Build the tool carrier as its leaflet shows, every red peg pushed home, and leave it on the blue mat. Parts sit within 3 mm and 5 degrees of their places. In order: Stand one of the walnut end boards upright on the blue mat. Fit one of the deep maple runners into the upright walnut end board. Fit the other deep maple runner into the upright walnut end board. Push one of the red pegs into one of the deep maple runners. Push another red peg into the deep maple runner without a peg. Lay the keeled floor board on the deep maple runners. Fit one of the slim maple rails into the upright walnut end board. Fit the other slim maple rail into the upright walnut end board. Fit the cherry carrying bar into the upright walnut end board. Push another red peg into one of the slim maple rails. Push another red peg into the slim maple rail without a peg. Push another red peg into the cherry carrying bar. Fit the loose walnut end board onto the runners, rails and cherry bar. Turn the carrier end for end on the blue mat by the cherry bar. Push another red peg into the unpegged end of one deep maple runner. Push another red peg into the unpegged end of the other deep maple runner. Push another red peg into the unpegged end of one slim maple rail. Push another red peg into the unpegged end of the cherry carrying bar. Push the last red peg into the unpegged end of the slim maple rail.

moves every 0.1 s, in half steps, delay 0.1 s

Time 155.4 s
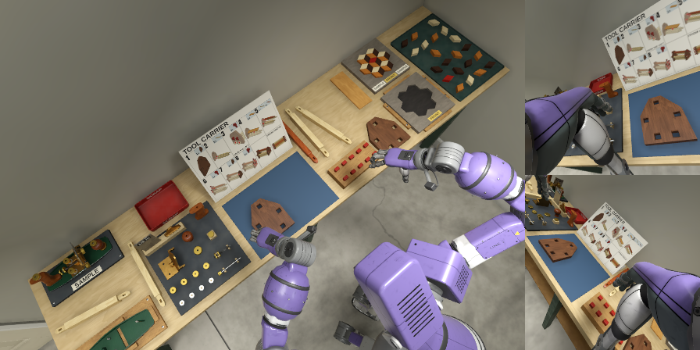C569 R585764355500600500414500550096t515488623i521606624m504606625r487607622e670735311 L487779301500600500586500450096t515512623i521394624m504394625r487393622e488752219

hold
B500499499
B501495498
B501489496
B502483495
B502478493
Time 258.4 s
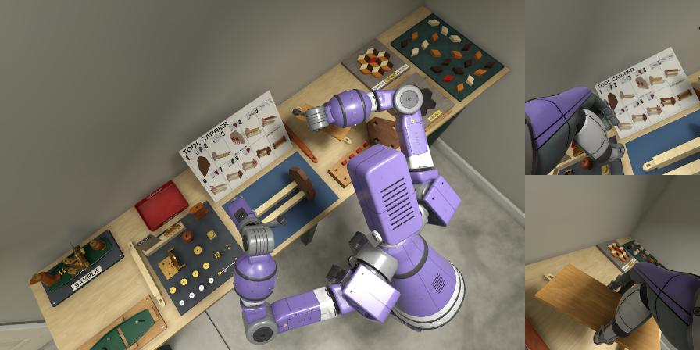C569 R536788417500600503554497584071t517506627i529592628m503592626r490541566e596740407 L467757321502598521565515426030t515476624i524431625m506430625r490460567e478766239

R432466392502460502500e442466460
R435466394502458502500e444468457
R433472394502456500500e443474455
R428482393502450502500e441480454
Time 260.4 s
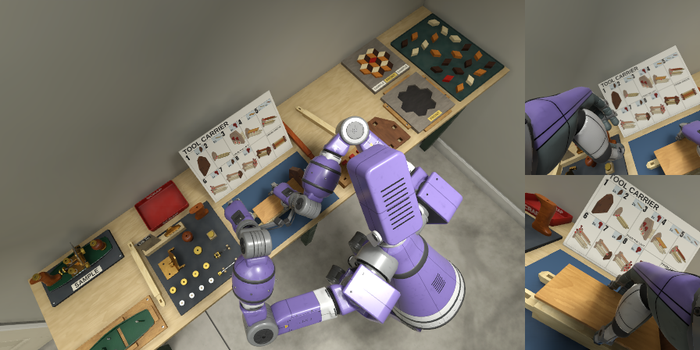C569 R493818349488599504440490579071t517506627i529592628m503592626r490541566e554748386 L466756320502598521566514426030t515476624i524431625m506430625r490460567e478766239

hold
R500504502497502505500
R502510502493504509500
R502516502
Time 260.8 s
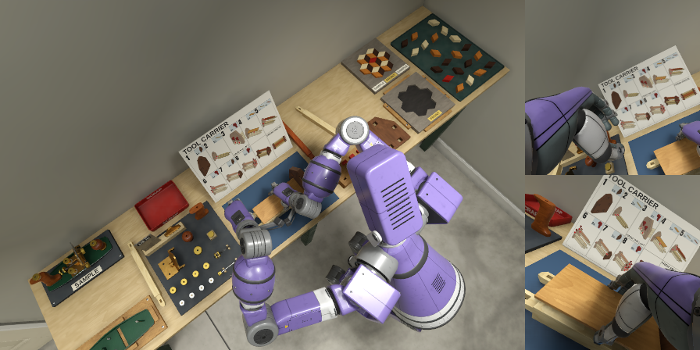C569 R492818349486599502441490580071t517506627i529592628m503592626r490541566e554748386 L466756320502598521566514426030t515476624i524431625m506430625r490460567e478766239

R502516500496502503500
R502512498
R504506497498500498500
R504502497495500497500
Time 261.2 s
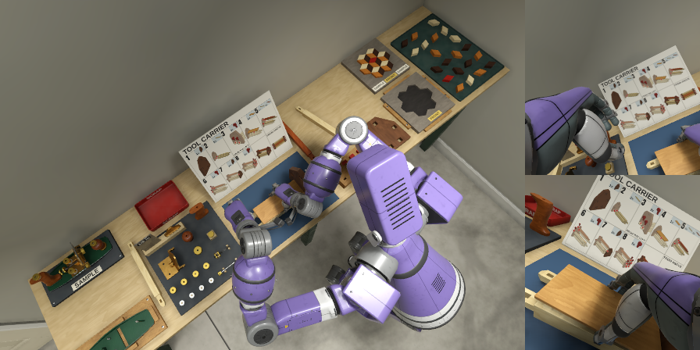C569 R493821349484599500442491581071t517506627i529592628m503592626r490541566e555751387 L466756320502598521566514426030t515476624i524431625m506430625r490460567e478766239

R502502500495500495500
R498504502495500495500
hold
R498502502497500496500
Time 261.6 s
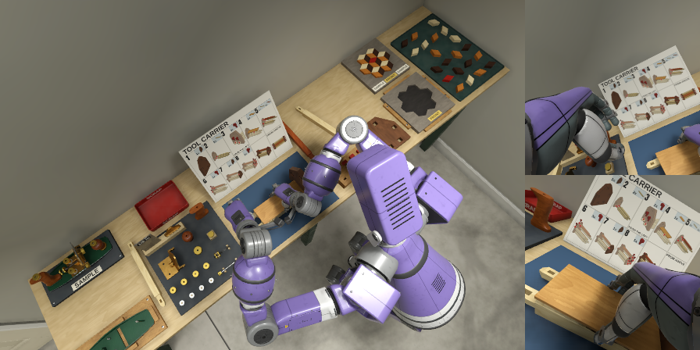C569 R493822349487599497441495581071t517506627i529592628m503592626r490541566e555752388 L466756320502598521566514426030t515476624i524431625m506430625r490460567e478766239

R500502500497500496500
R500502502495500495500
R498502502
R498504502497500496500
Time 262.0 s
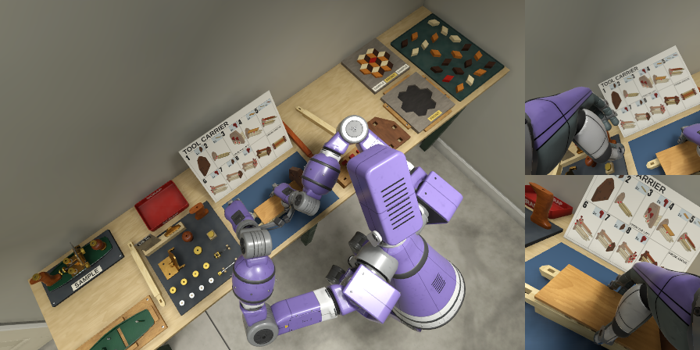C569 R493823349491599494441499581071t517506627i529592628m503592626r490541566e555752389 L466756320502598521566514426030t515476624i524431625m506430625r490460567e478766239

R498506500501500496500
R498508500503498494500
R498508500503498495500
R500504500502500498500e497494494
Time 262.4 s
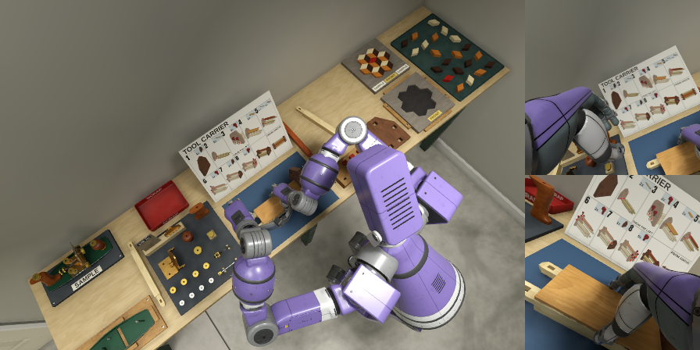C569 R493824349494600495441500581071t517506627i529592628m503592626r490541566e555753388 L466756320502598521566514426030t515476624i524431625m506430625r490460567e478766239

hold
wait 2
Rt501522499i500491501m500491499
Rt500505500i500498500m500498500
R500496500t500501500i500500501m500499500
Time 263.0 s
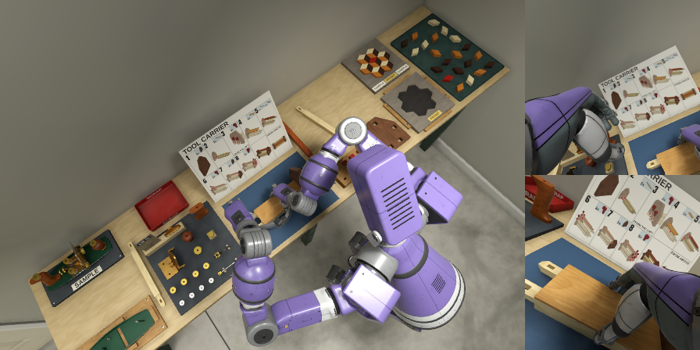C569 R493824349494600496441500581071t517506626i529592628m504592626r490541566e554752388 L466756320502598521566514426030t515476624i524431625m506430625r490460567e478766239

R500476500t500501500m499500500
R500454500
R500444500m500499500
R500452500t500503500
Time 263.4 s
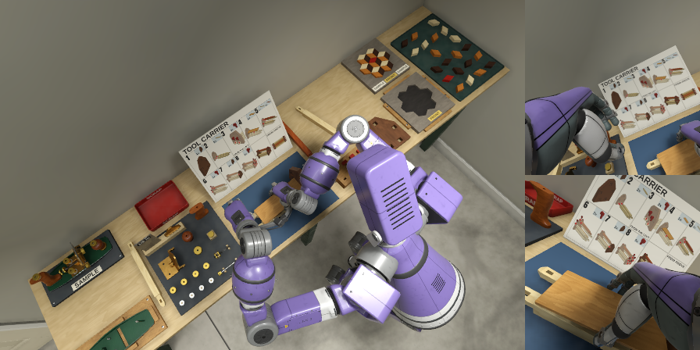C569 R493818349495600496441500581074t516504626i529593628m503593626r490541566e555750388 L466756320502598521566514426030t515476624i524431625m506430625r490460567e478766239

R498472500
Rt500499500i499502500m501502500
Rt499493499i497504499m502506499
Rt499491499i496504499
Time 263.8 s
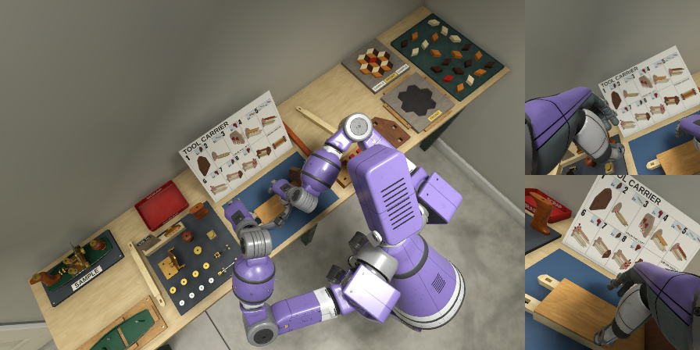C569 R493813349495600496441500581072t516506626i529593628m503592626r490541566e557747388 L466756320502598521566514426030t515476624i524431625m506430625r490460567e478766239

R502496502500496500500t499492498i497503498m502504499
R507482507500486502500t499495499i498502499m501502500e522484515
R514462514501474506500i499502499
R521442521501458510500
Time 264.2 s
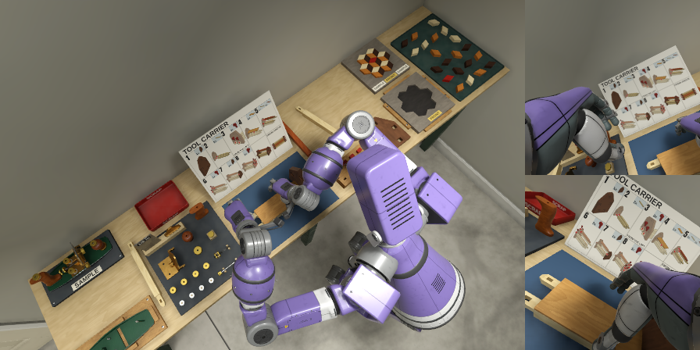C569 R494811350494600496436499577087t515496625i524597626m506598625r490541566e558746389 L466756320502598521566514426030t515476624i524431625m506430625r490460567e478766239

R524428527499448510500t500499500
R527420531500442512500
R527420531500440512500e609496559
R529420530500440512500e606504550
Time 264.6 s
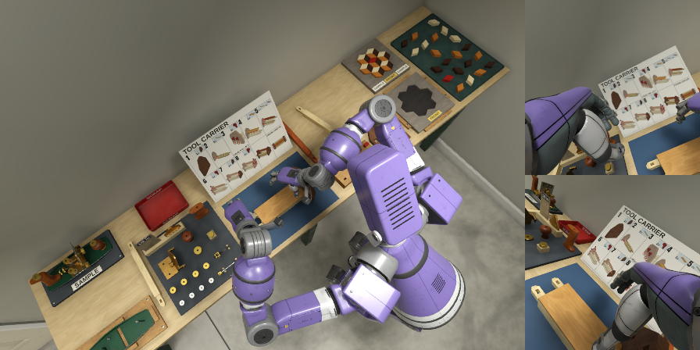C569 R498796355488599493413493548089t515495625i524598626m506599626r490541566e575743401 L466756320502598521566515426030t515476624i524431625m506430625r490460567e478766239

R524426527499446510500e590510538
R519442524499458510500e566516527
R512460516499470508500e545510516
R505482507e519506507
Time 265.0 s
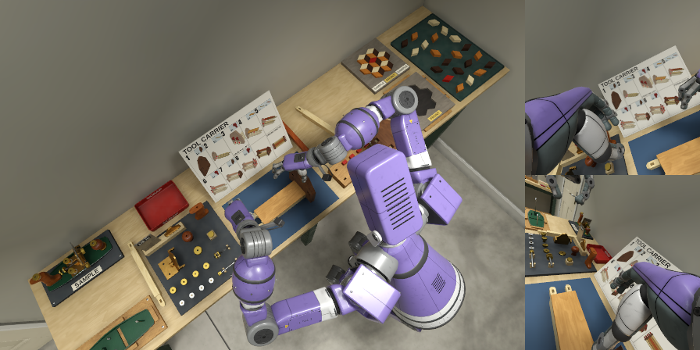C569 R503782360484598487402486516089t515495625i524598626m506599626r490541566e594744409 L466756320502598521566515426030t515476624i524431625m506430625r490460567e478766239

R500494502500496500500
hold
hold
R500498500e496506503 L500496500
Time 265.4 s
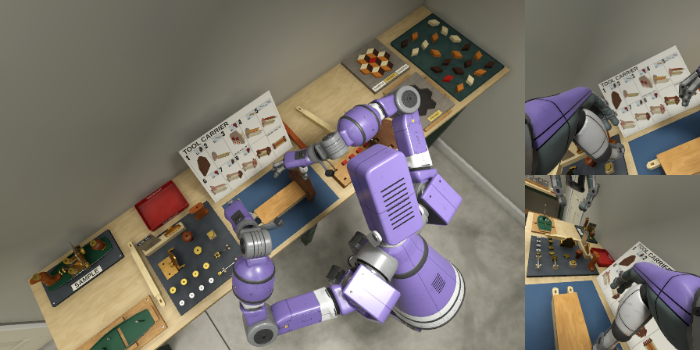C569 R503781361483598487402485512089t515495625i524598626m506599626r490541566e596745410 L466756320502598521566514426030t515476624i524431625m506430625r490460567e478766239

R502486498e483530510 L502484500e498498512
R502470498502500500500e474542514 L502468500e493490523
R500456500e469540508 L500454500e496482531
R500448502e468528502 L500448500500500502500e496474531
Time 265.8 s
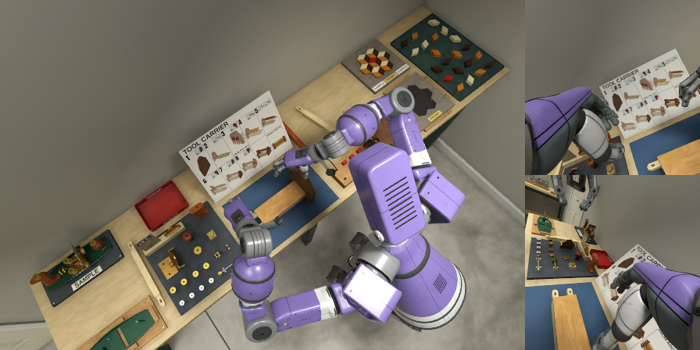C569 R504776361483598487402485511089t515495625i524598626m506599626r490541566e593750411 L466751320502598521566515426030t515476624i524431625m506430625r490460567e477765241

R500448500e469522496 L500450500e499468524
R498460500e473520494 L500460502500500500500e501472518
R498480500e475528491 L498478502e500486516
R498496500e479532493 Le500500512
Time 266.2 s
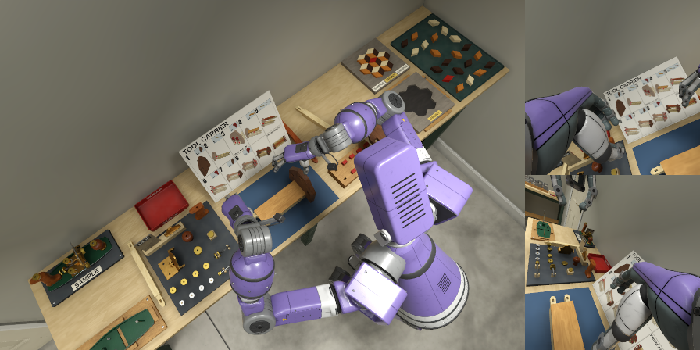C569 R504766361483598487402485512089t515495625i524598626m506599626r490541566e587754411 L466741320501598521566515426030t515476624i524431625m506430625r490460567e477759247

R500504500498500498500e487526496 L498502500
R500500500e496506499
R500498500500500500500
hold
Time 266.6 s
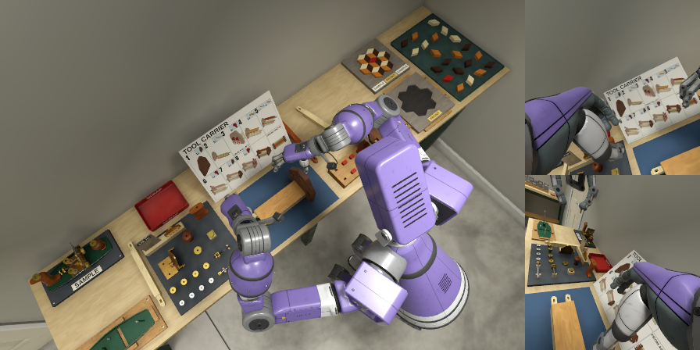C569 R503767361484598486402486512089t515495625i524598626m506599626r490541566e584759410 L466742320501598521566515426030t515476624i524431625m506430625r490460567e477759248

B500499499
B499495496
B499490491
B498483486
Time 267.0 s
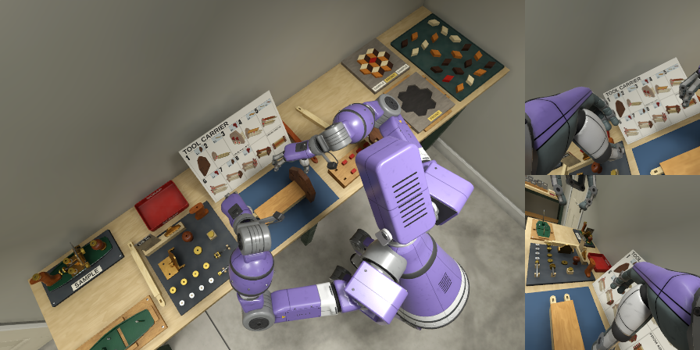C569 R504767362484598487402486512089t515495625i524598626m506599626r490541566e585759410 L467742321502598521565515426030t515476624i524431625m506430625r490460567e477759249

B497477480
B496472476
B495468473
B495466471
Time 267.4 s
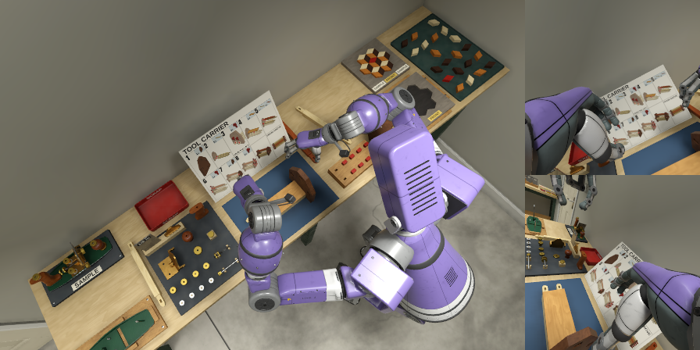C569 R516766374483598488403486518089t515495625i524598626m506599626r490541566e598759417 L476741336503598521561515422030t515476624i524431625m506430625r490460567e482759262

B494463469
B494463468
B494464469
B495464469
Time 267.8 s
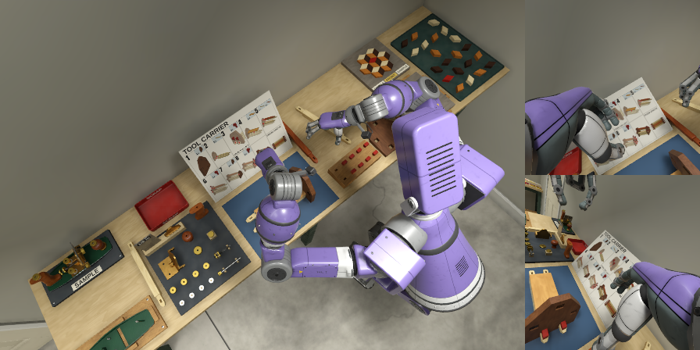C569 R536766392482598489405486527089t515495625i524598626m506599626r490541566e620759427 L492741357505598521553515417030t515476624i524431625m506430625r490460567e491759282

B496467472
B496471475
B496475478
B497479482
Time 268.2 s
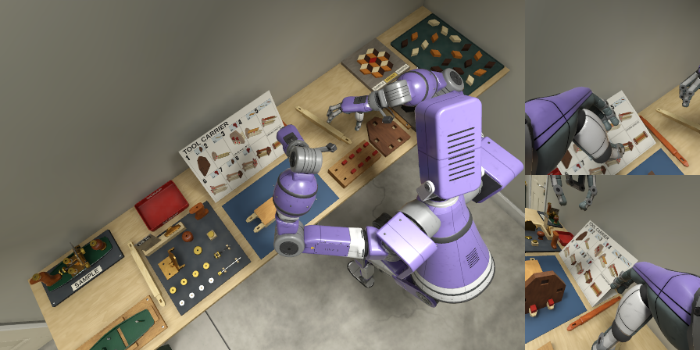C569 R554767406481598491407486534089t515495625i524598626m506599626r490541566e642759434 L508741375506598520547515413030t515476624i524431625m506430625r490460567e501759300

B498485487
B499491492
hold
hold
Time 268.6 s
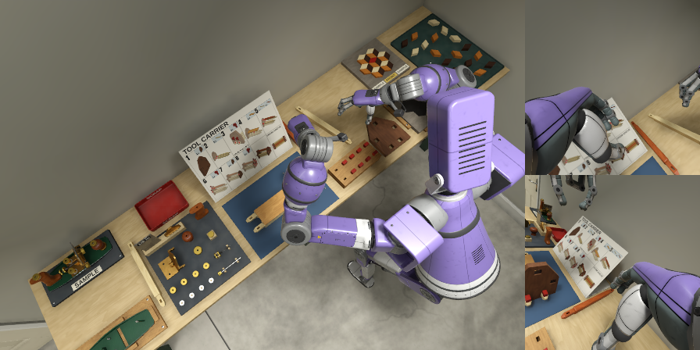C569 R562766411481598491408485537089t515495625i524598626m506599626r490541566e653759437 L515741382507598520544515411030t515476624i524431625m506430625r490460567e506759309

hold
hold
hold
hold
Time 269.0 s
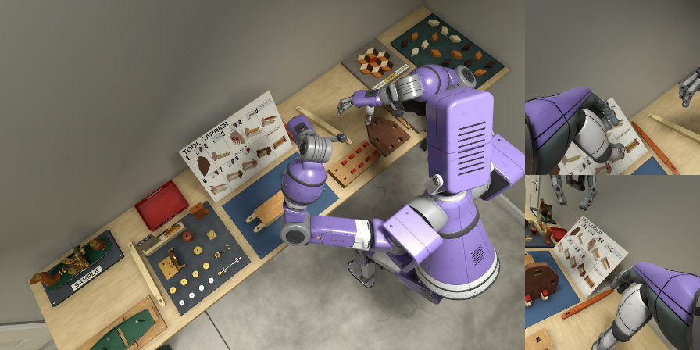C569 R562766411481598491408486537089t515495625i524598626m506599626r490541566e653759437 L515741381507598520544515411030t515476624i524431625m506430625r490460567e506759309

hold
L506516513500508500500t500503500i500497500m500498500e499506494
L512534529498516502500t500505500i500495500m500495500e499508492
L519558548496524503500e500522502
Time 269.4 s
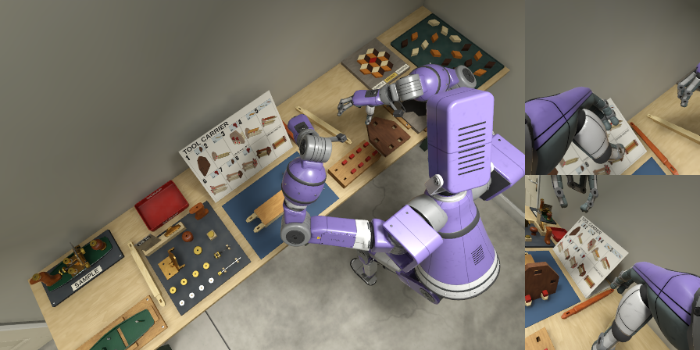C569 R562766411481598491408486537089t515495625i524598626m506599626r490541566e653759437 L516743383507598520541515410033t515477624i524429625m506429625r490460567e506759309

L524572559496530503500
L528582569494534503500
L528588573495538505500
L528588573497538505500
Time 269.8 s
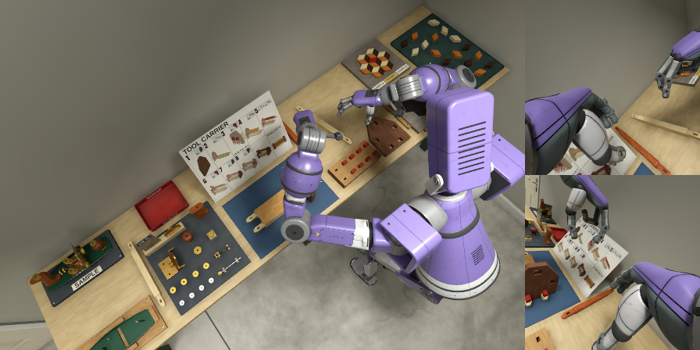C569 R562766411481598491408486537089t515495625i524598626m506599626r490541566e653759437 L520756393509599515523513403040t515480624i524426625m506426625r490460567e507765312

L530586570497538505500
L530588572497538505500
L530588572496538503500
L530588572496538503500
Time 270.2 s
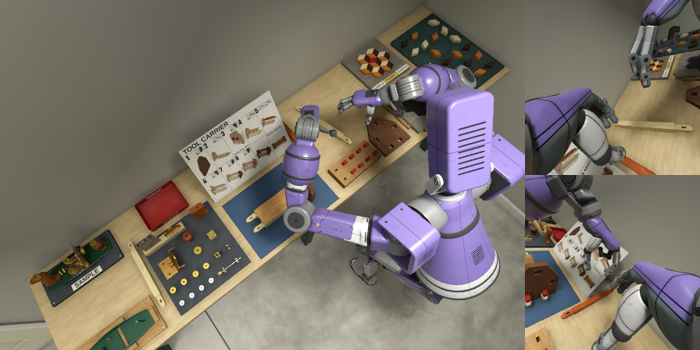C569 R562766411481598491408486537089t515495625i524598626m506599626r490541566e653759437 L526775408509599509495510401040t515480624i524426625m506425625r490460567e510774322

L530586572497536505500
L530588572495536505500
L530588572495538505500
L530586570497538505500
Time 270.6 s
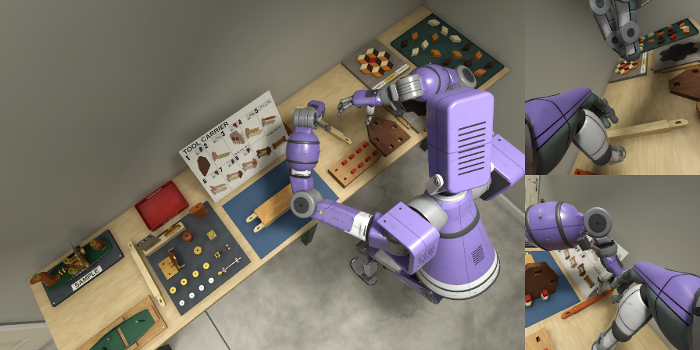C569 R562766411481598491408486537089t515495625i524598626m506599626r490541566e653759437 L533796425508600502464505407040t515480624i524426625m506425625r490460567e517781335

L530586570497538505500
L528588567497534505500
L524580557499528504500
L515570536501518504500
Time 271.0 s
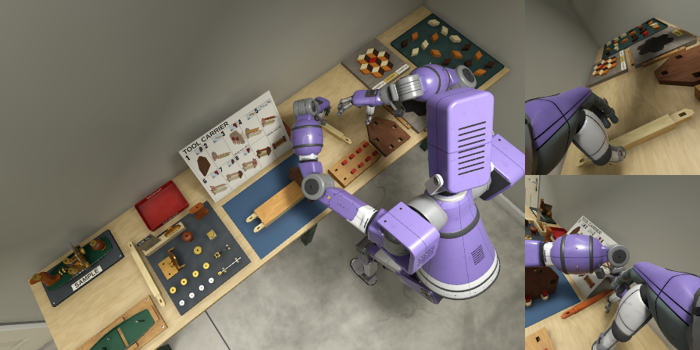C569 R562766411481598491408486537089t515495625i524598626m506599626r490541566e653759437 L539811438506600497444501417040t515480624i524426625m506425625r490460567e528782350

L504552516500508502500
L498532502
hold
L500500500
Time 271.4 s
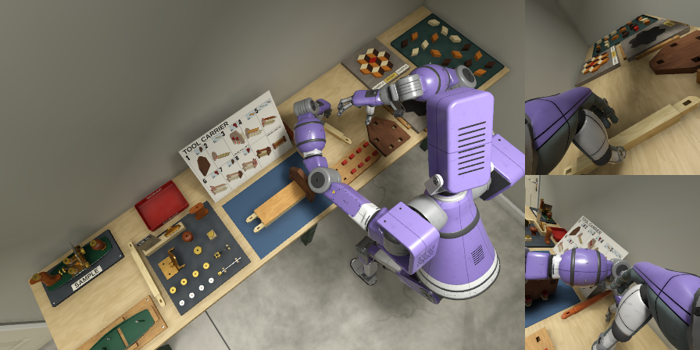C569 R562766411481598491408486537089t515495625i524598626m506599626r490541566e653759437 L541823442505600496437500423040t515480624i524426625m506425625r490460567e534784356

hold
L500502500
L504512499
L508526499500502500500
L508532499
